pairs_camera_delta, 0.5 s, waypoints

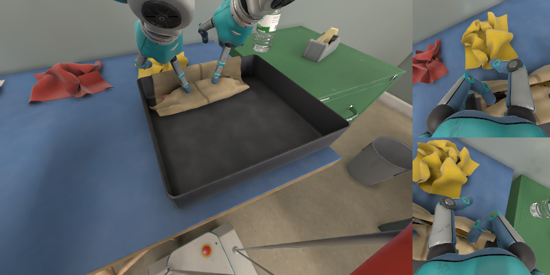R 27 -242 398, -32 -12 94, 94 7 33, 43, tips 0 -28 123, -17 0 79, 0 28 123, -98 0 107. L -110 -190 363, -31 -12 94, 73 -67 15, 43, tips 0 28 123, -17 0 79, 0 -28 123, -99 0 106. Base. Head -26 52. Camera 254, 0 -62 -78

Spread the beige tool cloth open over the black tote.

R: position x=-2 y=-6 z=-1 grip=-1 thumb thumb_x=+0 thumb_y=+0 thumb_z=+0 index index_x=+0 index_y=+0 index_z=+0 middle middle_x=+0 middle_y=+0 middle_z=+0 ring ring_x=-2 ring_y=+0 ring_z=-2 | L: position x=-2 y=-6 z=-1 rotation rx=-0.1 ry=-0.3 rz=+0.3 grip=-1 index index_x=+0 index_y=+0 index_z=+0 middle middle_x=+0 middle_y=+0 middle_z=+0 ring ring_x=-1 ring_y=+0 ring_z=-1 | base forward=+0 left=+0 turn_left=+0.1
